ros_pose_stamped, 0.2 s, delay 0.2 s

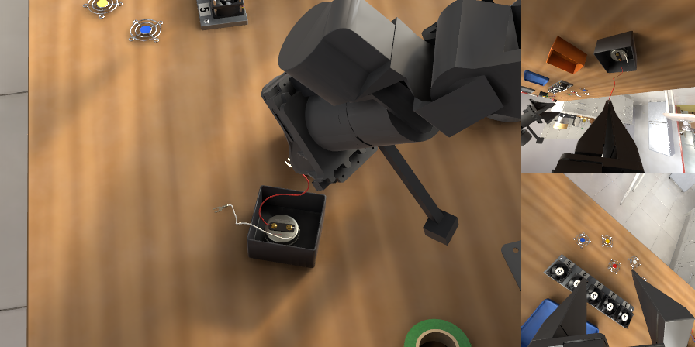R 307 -306 130, 66 7 -75, 58 -69 44, 75. L 290 139 127, 39 -60 -70, 84 55 -1, 2. Camera 433 602 752, -13 -59 -80, -97 25 -2
right_pose: {position: {x: 0.3069, y: -0.3064, z: 0.1295}, orientation: {x: 0.855, y: 0.379, z: 0.336, w: 0.109}}
right_gripper: {position: 0.0750}
left_pose: {position: {x: 0.2904, y: 0.1392, z: 0.1268}, orientation: {x: 0.438, y: 0.811, z: -0.186, w: 0.339}}
left_gripper: {position: 0.0015}

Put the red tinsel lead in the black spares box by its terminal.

right_pose: {position: {x: 0.3070, y: -0.3063, z: 0.1297}, orientation: {x: 0.855, y: 0.379, z: 0.336, w: 0.110}}
left_pose: {position: {x: 0.2783, y: 0.1528, z: 0.0882}, orientation: {x: 0.415, y: 0.822, z: -0.179, w: 0.347}}
left_gripper: {position: 0.0000}
